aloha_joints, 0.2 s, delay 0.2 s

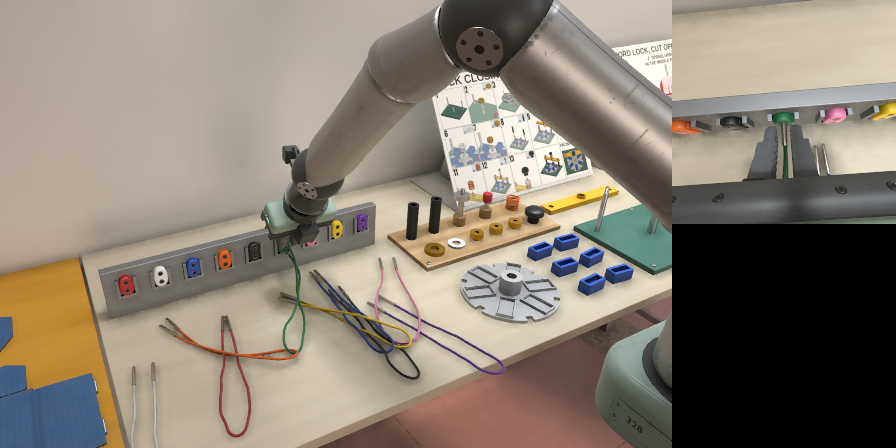R joints 35 48 -30 99 -1 8 40, 338 -581 83, 0 -59 -81, -100 0 0, 13. Torso joints 529. Camera 663 232 606, -40 -77 -49, -89 46 0
[0.607, 0.839, -0.523, 1.723, -0.013, 0.141, 0.704, 0.11, 0.529]

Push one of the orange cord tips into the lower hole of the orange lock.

[0.579, 0.789, -0.510, 1.717, -0.028, 0.192, 0.679, 0.11, 0.529]
